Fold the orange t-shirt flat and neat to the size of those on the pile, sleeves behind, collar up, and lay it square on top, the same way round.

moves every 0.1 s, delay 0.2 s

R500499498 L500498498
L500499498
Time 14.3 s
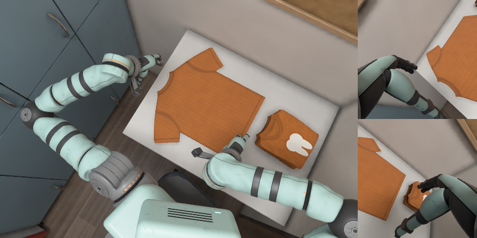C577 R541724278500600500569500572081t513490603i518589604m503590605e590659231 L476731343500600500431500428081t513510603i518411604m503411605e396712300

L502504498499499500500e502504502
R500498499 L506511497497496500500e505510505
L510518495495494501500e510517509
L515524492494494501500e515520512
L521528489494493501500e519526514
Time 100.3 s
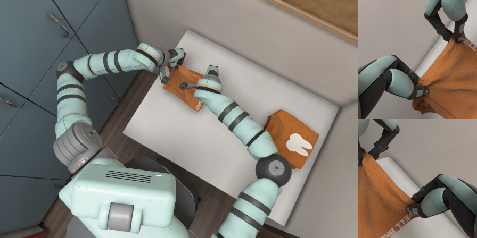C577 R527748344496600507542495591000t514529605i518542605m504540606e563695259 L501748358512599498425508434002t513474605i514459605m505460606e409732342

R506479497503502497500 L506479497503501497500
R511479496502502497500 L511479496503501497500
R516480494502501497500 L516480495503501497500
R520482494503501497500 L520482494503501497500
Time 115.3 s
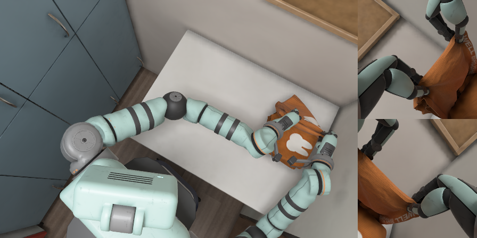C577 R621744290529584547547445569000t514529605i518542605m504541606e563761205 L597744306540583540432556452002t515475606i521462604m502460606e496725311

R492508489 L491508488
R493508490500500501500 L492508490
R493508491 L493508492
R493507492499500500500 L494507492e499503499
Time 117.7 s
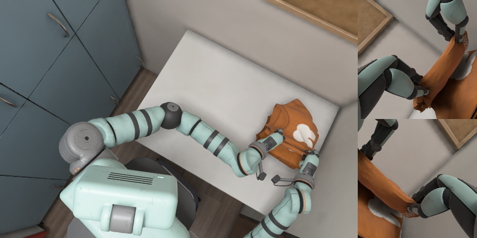C577 R613759277530583548546444568000t514529605i518542605m504541606e550769189 L588759293541581541433557453002t515475606i521462604m502460606e492737307

R494509492502500499500 L493510492502500499500e501501498
R494509493502500499500 L494509493502499499500e501501497
R495508494502500499500 L495508493e501500496
R495508494502500499500 L495507494501500499500e501500497
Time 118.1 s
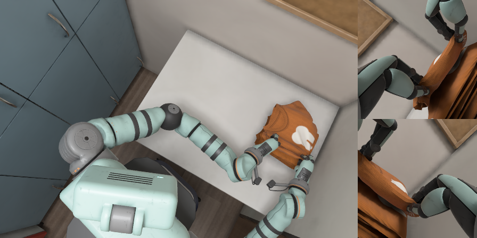C577 R611763274531581550546441567000t514529605i518542605m504541606e546771184 L586763290542579544434560454002t515475606i521462604m502460606e492737306

R495507494 L495506495502500499500e501499498
R496505496501500499500 L495505496e502498499
R497503497501500499500 L496504497e502497499
R498501498 L498501499500500499500e502498499
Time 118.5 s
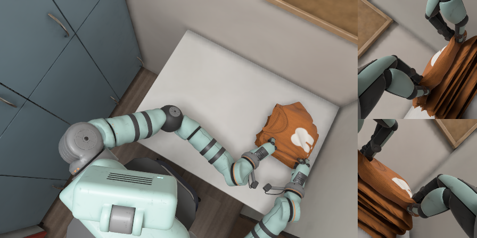C577 R609767272532579552545439565000t514529605i518542605m504541606e542772181 L585767288542578546435562456002t515475606i521462604m502460606e493737305

Li495509496
L499499500500500500500t500473490i495511495m502508495
Lt500477492i495509496m502507496
Lm501507496
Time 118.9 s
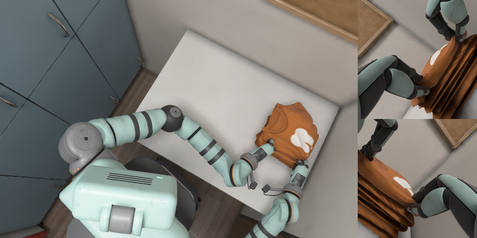C577 R609768271532579552545439565000t514529605i518542605m504541606e541772180 L584768288543578546436562456002t514475606i520461605m503460606e493737305

Li497511495
Li496510495
hold
hold
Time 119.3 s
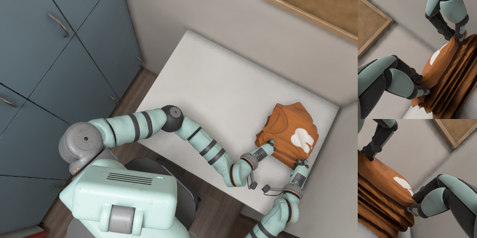C577 R609768271532579552545439565000t514529605i518542605m504541606e541772180 L584768288543578546435562456002t514474606i519460605m503460606e493737305

L498498500
Li499511495
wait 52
R500494502 L500495502
R502490505499500500500 L502490505499500501500e504489506
R503488507 L503488507e506483508
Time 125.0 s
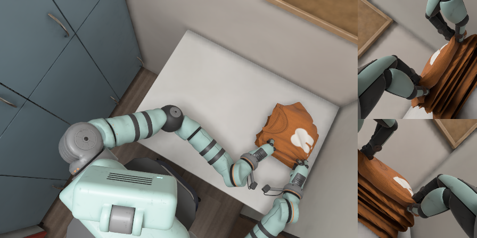C577 R609767271532579552545439565000t514529605i518542605m504541606e542772181 L584767288543578546435562456002t513474606i518460605m503460606e493736305

R504486508499500501500 L503487508499500501500e505485508
R505484509498500501500 L504484509498500501500e503488507
R505483510498500501500 L505482510e502488507
R505481511498500501500 L506481511498501500500
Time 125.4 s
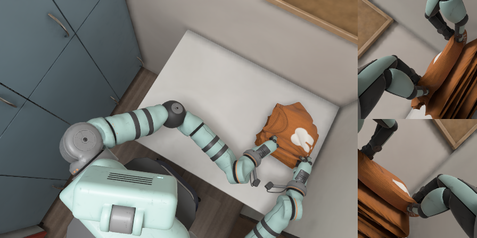C577 R611762274531580551545440566000t514529605i518542605m504541606e547771186 L586763291542579545434560455002t513474606i518461605m503460606e495730308

R506480512498500501500 L506480512498501501500
R507479514 L507479514498500501500
R508478515498500500500e516491523 L508479515
R509478516 L508478517499500500500
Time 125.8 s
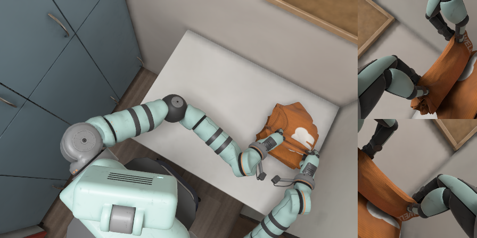C577 R615755280529582549546443568000t514529605i518542605m504541606e554768193 L590755296541581542433558453002t513474606i518461605m503460606e496724312

R510478518 L509478518
R510478519500500501500 L510477518499501500500
R510477518499501501500 L510476518e504479505
R510475518 L509476518500500501500
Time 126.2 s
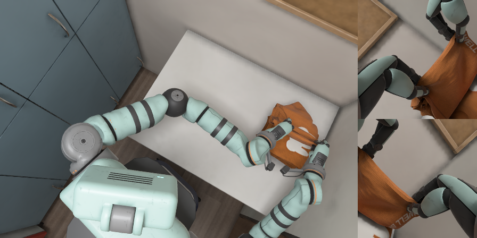C577 R620746287529583547547445569000t514529605i518542605m504541606e562762203 L595746303540582541433557452002t513474606i518461605m503460606e497718314

R509474517 L509475518
R509474517500500500500 L509474517499500500500
R509473517 L509473517
R508473515499500500500 L508473516
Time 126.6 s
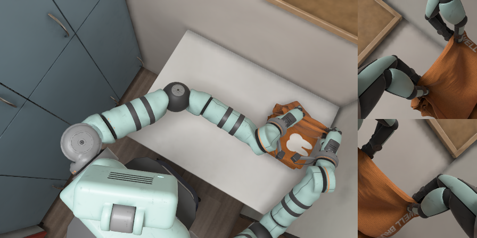C577 R625736295528584546548446569000t514529605i518542605m504540606e569754212 L600736311539583540432555452002t513474606i518461605m503460606e498709315

R507473513 L506474514
R505474511 L504474511499500500500
R503474509500500500500 L503474509e502482498
R501475508499500500500 L500475508499501500500
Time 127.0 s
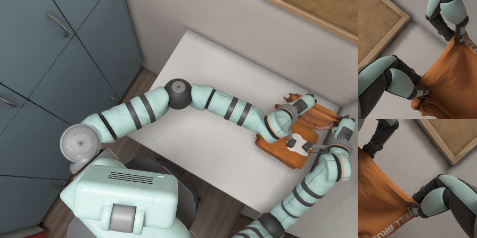C577 R629725302528585545548447570000t514529605i518542605m504540606e575745220 L604725318539583539432555452002t513475606i518461605m503460606e500702315

R499476508499500500500 L498476508
R497477508499500500500 L496478508499500500500
R495478507499500500500 L495479507499500501500
R494480506 L495481506
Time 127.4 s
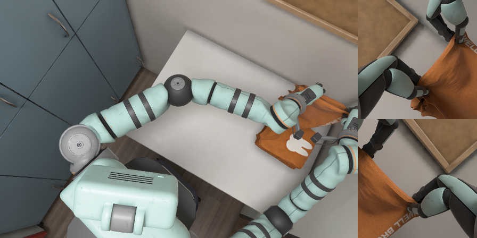C577 R630715306527586544548448571000t514529605i518542605m504540606e578737225 L605715322539584537431554451002t513475606i518461605m503460606e499696316

R495482505500500500500 L494482505
R495485504499500501500 L494484504499500500500
R495487503 L495487503
R496491501 L496492502
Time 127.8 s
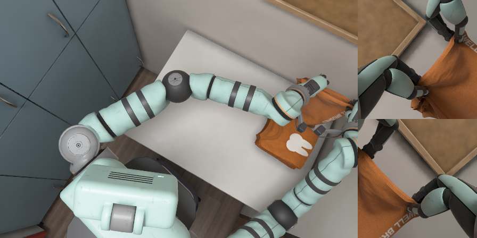C577 R628707309527586543548449571000t514529605i518542605m504540606e579732229 L604707325538585536430552451002t513475606i518461605m503460606e498693318

hold
hold
hold
hold
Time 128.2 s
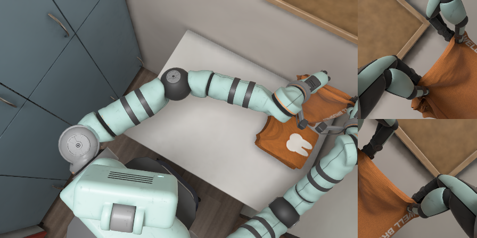C577 R628705309526587543549450572000t514529605i518542605m504540606e579731230 L603705325538585536430552451002t513475606i518461605m503460606e498692318

hold
B499499505
B496496517
R498498500 B491492533
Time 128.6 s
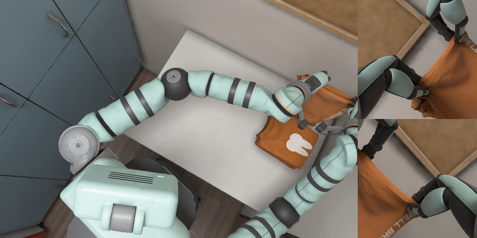C577 R627705310526587543548450572000t514529605i518542605m504540606e579731230 L602705326538585536431552450002t513475606i518461605m503460606e497692318

B487489548
B485486559
B484484565
B483484566
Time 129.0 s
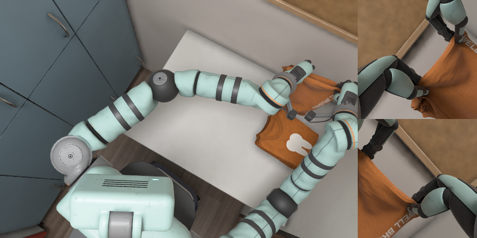C577 R614705325520587546538450578000t514529605i518542605m504540606e577731239 L587705337533585541438552441002t513475606i518461605m503460606e484692315

B483485564
B486487556
B489489544
B492493529
